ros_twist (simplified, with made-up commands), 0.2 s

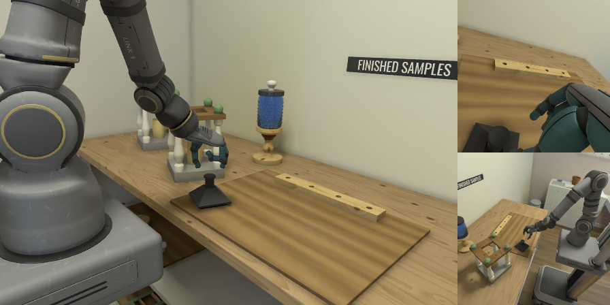R 416 102 937, 22 27 -94, 77 -63 0, 28, tips 12 11 104, 13 67 105, 5 37 62. Base. Camera -38 -480 1199, 63 72 -30, 76 -65 2

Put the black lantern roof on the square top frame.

twist: {linear: {x: 0.024, y: 0.034, z: -0.076}, angular: {x: 0.00, y: 0.00, z: 0.00}}
gripper: {position: 0.028}
thumb: {thumb_x: 0.000, thumb_y: 0.000, thumb_z: 0.000}
index: {index_x: 0.000, index_y: 0.000, index_z: 0.000}
middle: {middle_x: 0.000, middle_y: 0.000, middle_z: 0.000}
cmd_vel: {linear: {x: 0.000, y: 0.000}, angular: {z: 0.00}}
